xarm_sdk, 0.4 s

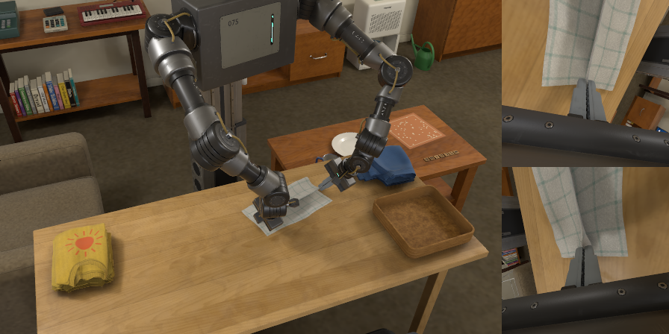R 361 -94 827, -53 23 -82, 84 6 -53, 2. L 347 173 827, -50 -30 -82, -84 -6 53, 2. Base. Camera 1330 -777 2037, -64 42 -64, 54 84 0
right.set_servo_cartesian([360.7, -94.1, 827.2, -146.9, -13.0, 85.6])
right.set_gripper_position(12)
left.set_servo_cartesian([346.5, 172.6, 826.5, 146.9, -12.8, -77.9])
left.set_gripper_position(14)
base.move(0.0, 0.0, 0.0)

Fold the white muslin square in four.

right.set_servo_cartesian([366.7, -92.9, 821.4, -146.2, -12.3, 85.5])
right.set_gripper_position(0)
left.set_servo_cartesian([351.7, 173.7, 821.3, 146.1, -12.2, -77.7])
left.set_gripper_position(0)
